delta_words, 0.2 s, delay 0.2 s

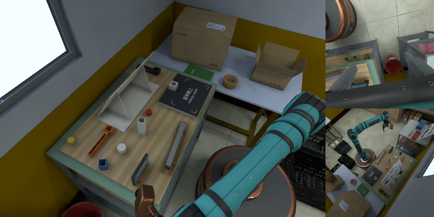R 76 698 61, 0 100 0, -43 0 -90, 110. Base. Camera 959, 3 78 63, 100 -4 0

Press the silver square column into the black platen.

R left 4 down 1 tipaway 0 B568534500
